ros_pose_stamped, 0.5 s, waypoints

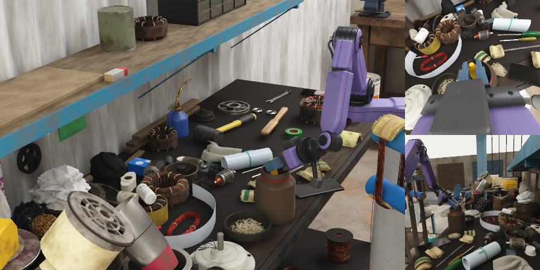R 446 77 158, 42 -73 -54, -87 -50 0, 18. Camera 1099 1652 943, -26 -89 -38, -96 29 -2
pose: {position: {x: 0.4456, y: 0.0766, z: 0.1575}, orientation: {x: 0.760, y: -0.440, z: 0.414, w: 0.238}}
gripper: {position: 0.0176}

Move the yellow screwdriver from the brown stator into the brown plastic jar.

pose: {position: {x: 0.4453, y: 0.0785, z: 0.1511}, orientation: {x: 0.761, y: -0.440, z: 0.414, w: 0.238}}
gripper: {position: 0.0326}
